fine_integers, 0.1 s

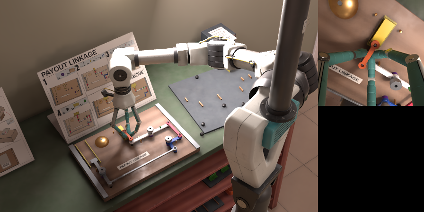R 560 -29 56, -8 7 -99, -26 -96 -5, 6, tips 0 -14 199, 5 4 199, -6 4 199. Base. Camera -371 800 1395, 49 -53 -70, -76 -65 -4
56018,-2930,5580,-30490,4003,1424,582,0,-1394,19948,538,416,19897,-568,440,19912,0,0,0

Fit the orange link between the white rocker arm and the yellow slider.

55965,-2957,5053,-30672,3996,93,0,0,-887,19801,228,-44,19716,-235,133,19779,2,-3,0
